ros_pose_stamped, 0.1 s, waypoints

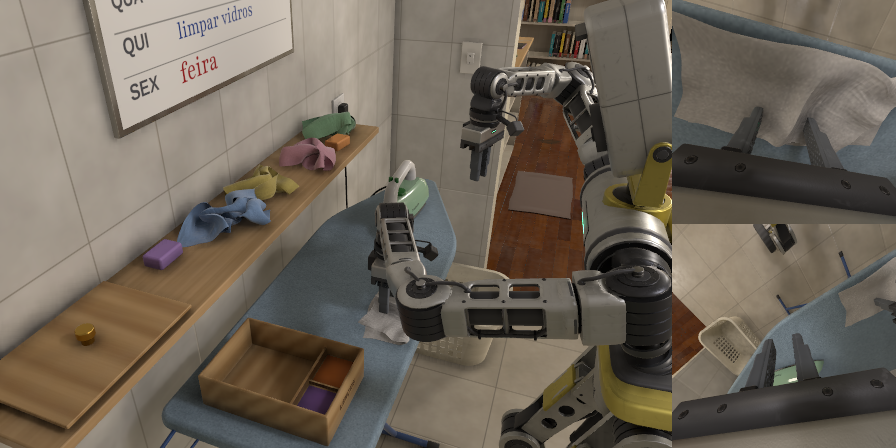R 319 -259 1113, 0 -1 -100, 39 92 -1, 22. L 464 -18 893, 1 0 -100, 6 100 0, 52. Base. Camera 236 941 1653, 30 -81 -50, -94 -33 -2
right_pose: {position: {x: 0.3194, y: -0.2593, z: 1.1131}, orientation: {x: -0.201, y: -0.979, z: 0.003, w: 0.000}}
right_gripper: {position: 0.0223}
left_pose: {position: {x: 0.4636, y: -0.0175, z: 0.8930}, orientation: {x: 0.028, y: 1.000, z: -0.001, w: 0.004}}
left_gripper: {position: 0.0520}
base: {forward: 0.0000, left: 0.0000, turn_left: 0.000}

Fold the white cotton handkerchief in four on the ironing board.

right_pose: {position: {x: 0.3203, y: -0.2600, z: 1.1122}, orientation: {x: -0.203, y: -0.979, z: 0.004, w: 0.001}}
left_pose: {position: {x: 0.4636, y: -0.0170, z: 0.8884}, orientation: {x: 0.031, y: 1.000, z: -0.002, w: 0.001}}
left_gripper: {position: 0.0512}
